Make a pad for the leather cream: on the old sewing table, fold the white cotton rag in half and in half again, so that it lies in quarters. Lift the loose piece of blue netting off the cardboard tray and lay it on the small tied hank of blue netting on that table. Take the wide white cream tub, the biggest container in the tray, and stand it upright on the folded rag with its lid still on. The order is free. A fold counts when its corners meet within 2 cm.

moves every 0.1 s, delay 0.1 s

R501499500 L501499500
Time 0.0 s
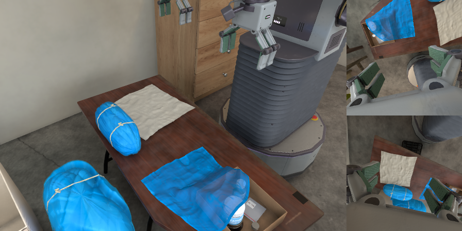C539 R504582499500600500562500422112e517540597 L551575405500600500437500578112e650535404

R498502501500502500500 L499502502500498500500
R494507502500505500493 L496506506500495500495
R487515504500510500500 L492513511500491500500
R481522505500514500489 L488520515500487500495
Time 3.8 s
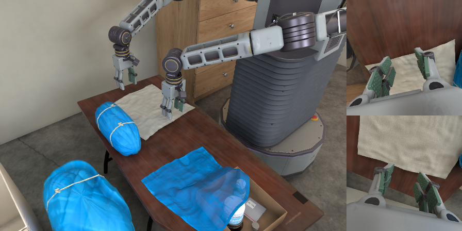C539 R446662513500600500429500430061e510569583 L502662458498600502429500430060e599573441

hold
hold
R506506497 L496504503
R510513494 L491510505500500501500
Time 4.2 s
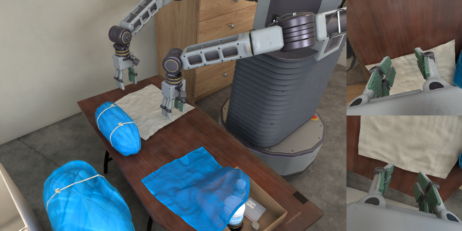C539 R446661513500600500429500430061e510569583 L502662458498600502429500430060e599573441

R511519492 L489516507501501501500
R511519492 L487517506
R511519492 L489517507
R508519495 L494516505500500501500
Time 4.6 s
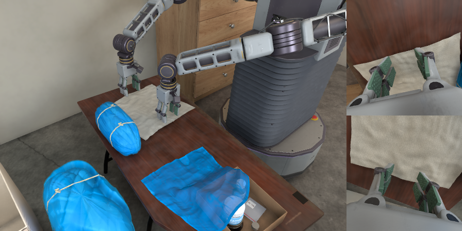C539 R450670509500600500429500430061e510572581 L496669461497600504428501430060e595581452

R505516498 L499515502
R502510500 L501509500
R501503500 L502503500
hold
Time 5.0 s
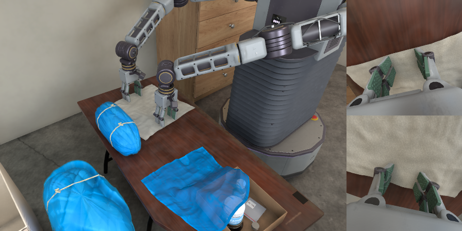C539 R451676508500600500429500430061e510576579 L494675461497600504429501430060e594590464

hold
hold
R501500500500500500490 L504499501500500501490
R501500500500500500490 L504499501500500501490
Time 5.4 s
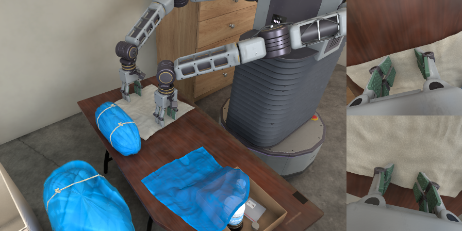C539 R451676508500600500429500430061e510576579 L494675461497600503428500430060e593591466

R502500500500500500490 L504499500501500500490
R502500500500500500493
hold
hold
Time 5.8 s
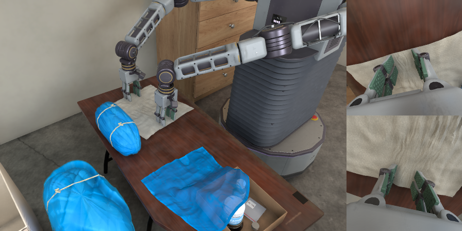C539 R451676508500600501429500430047e510576579 L494675461497600504429500430048e593590464

R501501501499499500490 L504500500500500500490
R501500501 L504499500
R502501501500500500500 L504499501501500501496
hold
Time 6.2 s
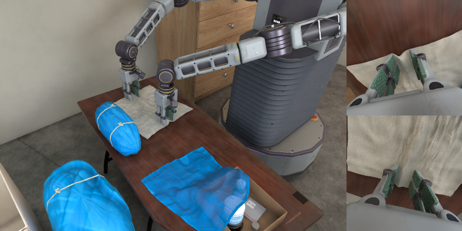C539 R451676508500600500429500430037e510576579 L494674461497600503429500430036e593590465

hold
L503500501500500500500
R501501501500500500490 L503500501500500500490
hold
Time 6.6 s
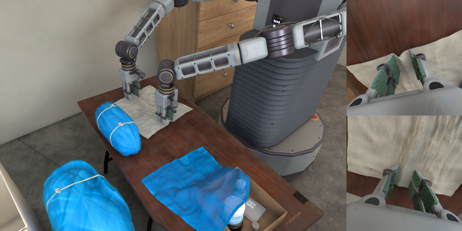C539 R451676508500600500429500430037e510576579 L494674461496600503429500430034e594589462

L504499500500500500496
R502500500500500500496
hold
hold
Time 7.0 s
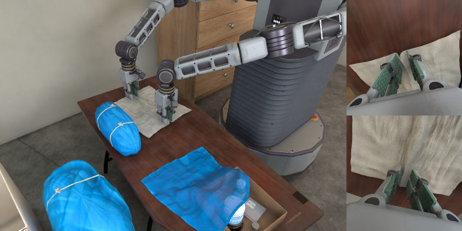C539 R451676508500600500429500430025e510576579 L494674462496600503429500430024e594589462

R501500501500500500490 L503499500501500500490
R501501501
R501500501500500500497 L504500500500500500497
hold
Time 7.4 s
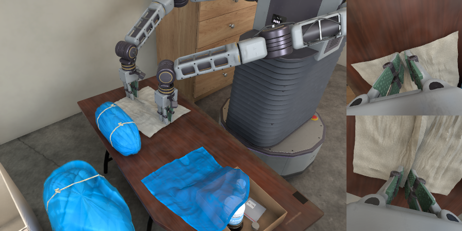C539 R451676508500600500429500430015e510576579 L494674461496600504429500430014e594590463

R502500500500500500493 L504498500500500500493
R502498500500500500493 L504497500500500500493
R501497501500499500495e501498498 L503495500
R501496501 L503495500500500501495
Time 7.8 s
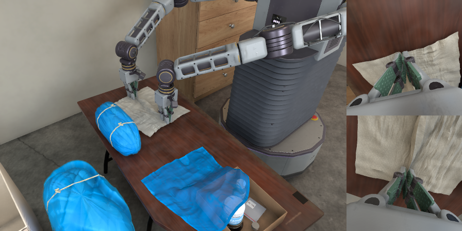C539 R452676508500600500429500430005e510576579 L494675462497600504428500430004e594589463

hold
R501497500
hold
hold
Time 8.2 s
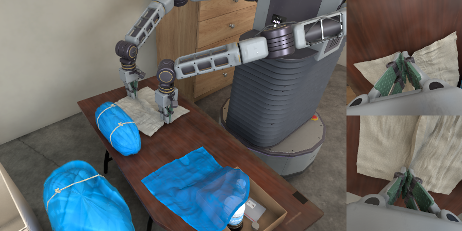C539 R451675508500600500429500429003e510575579 L494674462496600503428500430002e594588460

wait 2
R501501500
R501503500500500500509
hold
R502500500500500500521
